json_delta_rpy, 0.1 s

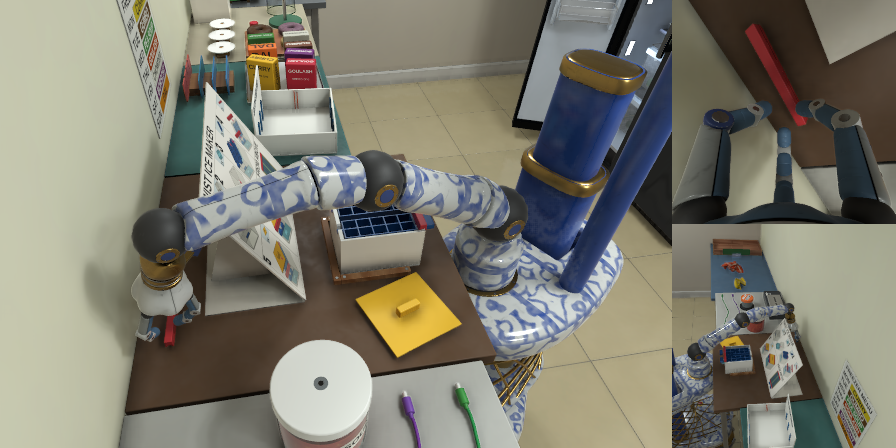R 691 -218 46, 13 -27 -95, 1 96 -27, 33, tips 0 -24 147, 21 12 147, -21 12 147. Base. Camera 748 353 731, -45 -57 -69, -79 62 -1

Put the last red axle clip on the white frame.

{}
